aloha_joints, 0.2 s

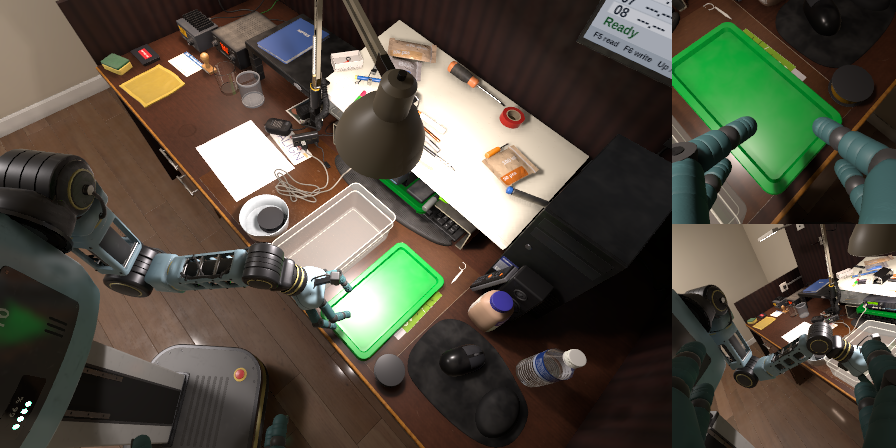R joints 36 29 -12 111 120 -89 69, 381 -63 474, -28 94 -19, 91 20 -38, 112, tips 19 -66 131, 19 66 131, -19 66 131, -19 -66 131. L joints -6 -3 -5 120 -5 -75 92, 496 204 140, 62 0 -78, -1 -100 -1, 40, tips 19 29 131, 19 -28 131, -19 -51 131, -19 49 131. Torso joints 752. Camera 507 -47 900, -4 51 -86, 100 6 -1
[-0.112, -0.045, -0.080, 2.095, -0.089, -1.310, 1.605, 0.36, 0.019, 0.029, 0.131, 0.019, -0.028, 0.131, -0.019, -0.051, 0.131, -0.019, 0.049, 0.131, 0.633, 0.513, -0.214, 1.942, 2.096, -1.549, 1.213, 1.00, 0.019, -0.066, 0.131, 0.019, 0.066, 0.131, -0.019, 0.066, 0.131, -0.019, -0.066, 0.131, 0.752]

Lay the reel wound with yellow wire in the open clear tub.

[0.044, -0.116, -0.164, 1.840, -0.170, -1.219, 1.647, 0.36, 0.019, 0.029, 0.131, 0.019, -0.028, 0.131, -0.019, -0.050, 0.131, -0.019, 0.050, 0.131, 0.633, 0.513, -0.214, 1.942, 2.096, -1.549, 1.212, 1.00, 0.019, -0.066, 0.131, 0.019, 0.066, 0.131, -0.019, 0.066, 0.131, -0.019, -0.066, 0.131, 0.752]
